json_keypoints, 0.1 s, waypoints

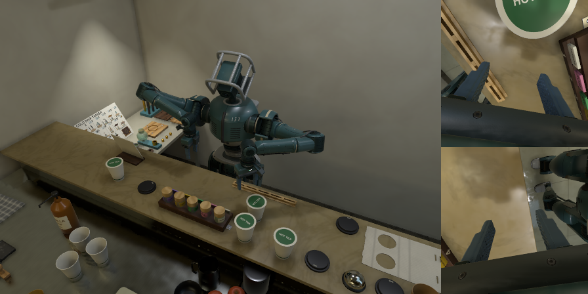R 280 -126 111, 0 0 -100, -100 0 0, 60. L 398 248 130, -1 0 -100, 77 -64 -1, 70. Base. Camera 1341 615 1063, -72 -38 -58, -46 89 -2
{"right": {"points": [280.3, -125.6, 231.3, 320.1, -126.0, 111.3, 240.0, -126.1, 111.4]}, "left": {"points": [399.1, 247.5, 250.2, 432.2, 219.0, 129.8, 363.3, 276.7, 130.7]}, "base": [0.0, 0.0, 0.000]}

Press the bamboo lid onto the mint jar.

{"done": true}
